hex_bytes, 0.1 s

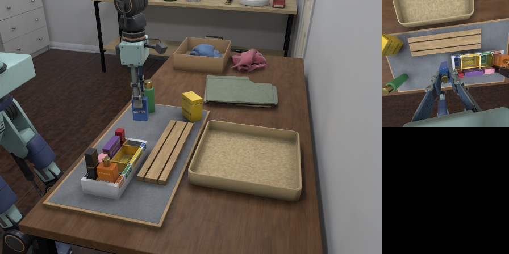R -149 458 939, 1 100 0, -10 0 -100, 22. Camera 1420, 1 51 86, 100 -2 0

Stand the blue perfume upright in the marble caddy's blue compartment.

7ED8B58AD8067FE891DF4
